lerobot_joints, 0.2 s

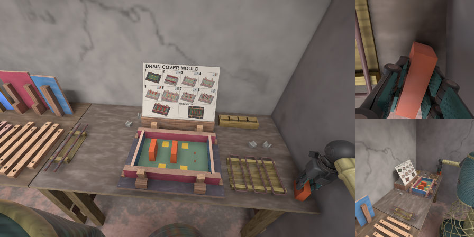R joints 122 129 64 106 -109 -95 20, 267 -848 818, 0 0 -100, -62 -78 -1, 28. Torso joints 647. Base. Camera 66 -222 1492, 72 -19 -67, -23 -97 3
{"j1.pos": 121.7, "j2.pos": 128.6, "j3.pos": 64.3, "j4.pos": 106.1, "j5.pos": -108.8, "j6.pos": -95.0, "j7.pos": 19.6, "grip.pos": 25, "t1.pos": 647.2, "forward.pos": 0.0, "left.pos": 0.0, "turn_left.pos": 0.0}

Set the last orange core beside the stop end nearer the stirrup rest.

{"j1.pos": 121.4, "j2.pos": 128.4, "j3.pos": 65.1, "j4.pos": 106.5, "j5.pos": -108.3, "j6.pos": -95.7, "j7.pos": 19.9, "grip.pos": 20, "t1.pos": 647.3, "forward.pos": 0.0, "left.pos": 0.0, "turn_left.pos": 0.0}
